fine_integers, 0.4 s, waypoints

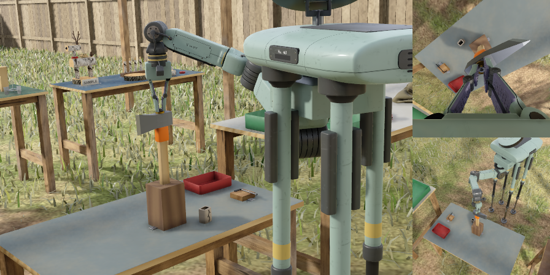R 770 220 422, 1 1 -100, 24 97 1, 10. Base. Camera -1097 818 784, 90 -37 -24, -39 -92 -4
76989,22008,42224,3770,31134,115,1009,0,0,0

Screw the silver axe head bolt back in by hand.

76989,22008,42224,17284,26158,88,0,2,-15,1
